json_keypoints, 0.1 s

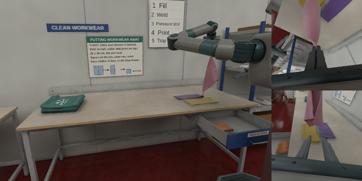R 546 -184 1017, 25 88 -40, 96 -27 0, 37. L 584 54 1228, 42 -39 -82, 67 74 -1, 3. Base. Camera -725 997 1285, 95 -19 -24, -20 -98 -2
{"right": {"points": [516.1, -289.4, 1065.7, 518.1, -175.9, 1017.4, 573.3, -191.3, 1017.4]}, "left": {"points": [532.8, 100.7, 1326.2, 591.6, 62.4, 1228.2, 576.0, 45.2, 1228.3]}, "base": [0.0, 0.0, 0.000]}

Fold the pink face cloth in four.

{"right": {"points": [535.8, -281.6, 1071.5, 527.2, -168.3, 1024.3, 580.8, -177.3, 1024.1]}, "left": {"points": [537.4, 99.2, 1329.1, 592.8, 62.4, 1228.4, 576.2, 45.0, 1228.5]}}
